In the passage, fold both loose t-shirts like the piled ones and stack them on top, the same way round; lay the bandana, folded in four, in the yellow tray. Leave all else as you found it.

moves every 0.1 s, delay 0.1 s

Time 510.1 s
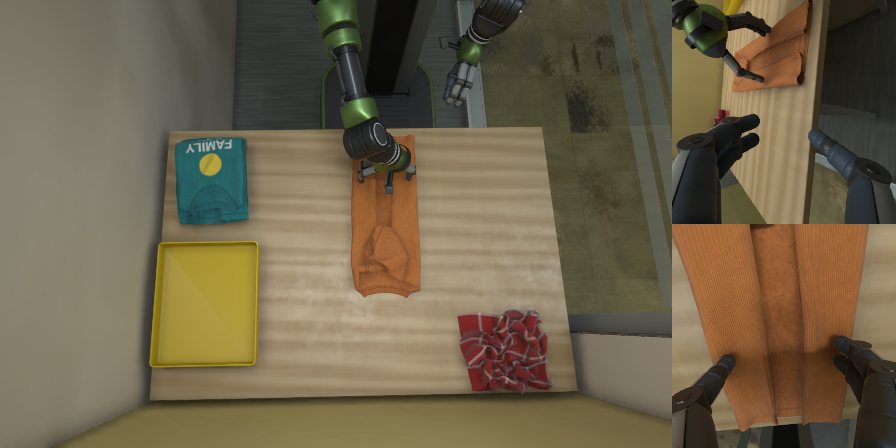C577 R537764342499600500400499502108t500437646i512562647m488563647e501684423 L578747390471561427499576565053t500536646i512466647m488466647e627671494

L499502500
hold
hold
hold
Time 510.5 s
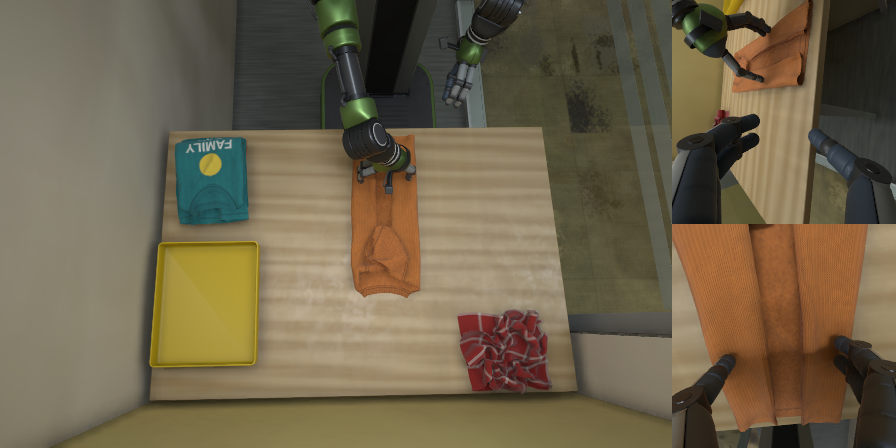C577 R537764342499600500400499502108t500437646i512562647m488563647e501684423 L578748390471561427499576565053t500536646i512466647m488466647e627671493

hold
R500502500
hold
R500503500
hold
R500503501
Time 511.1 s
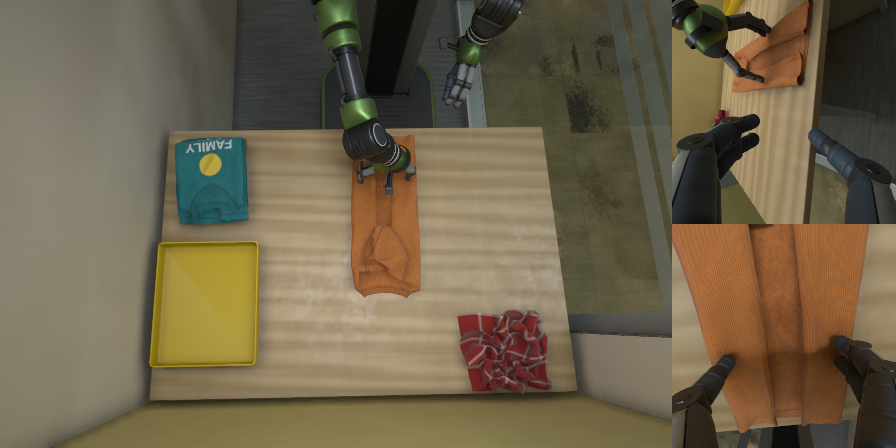C577 R537765342499600500400499502108t500437646i512562647m488563647e501684422 L578748390471561427499576565053t500536646i512466647m488466647e627671493

R500503501
hold
R500503500
hold
